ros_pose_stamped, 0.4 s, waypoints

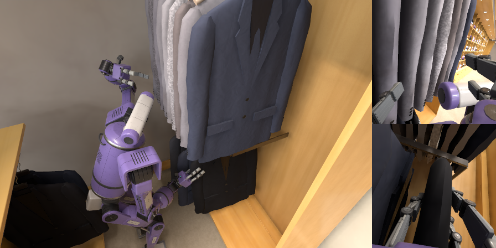R 464 -24 821, 82 -8 57, -12 -99 3, 45. L 225 189 1488, 65 -76 -7, -67 -61 42, 128. Camera 67 -913 2100, 26 70 -66, 93 -38 -4
right_pose: {position: {x: 0.4642, y: -0.0242, z: 0.8207}, orientation: {x: 0.463, y: -0.013, z: 0.884, w: 0.060}}
right_gripper: {position: 0.0452}
left_pose: {position: {x: 0.2247, y: 0.1893, z: 1.4880}, orientation: {x: 0.714, y: -0.154, z: 0.545, w: 0.412}}
left_gripper: {position: 0.1280}

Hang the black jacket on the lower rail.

right_pose: {position: {x: 0.4645, y: -0.0127, z: 0.8253}, orientation: {x: 0.436, y: -0.016, z: 0.898, w: 0.059}}
right_gripper: {position: 0.0353}
left_pose: {position: {x: 0.2233, y: 0.1888, z: 1.4887}, orientation: {x: 0.713, y: -0.155, z: 0.545, w: 0.412}}
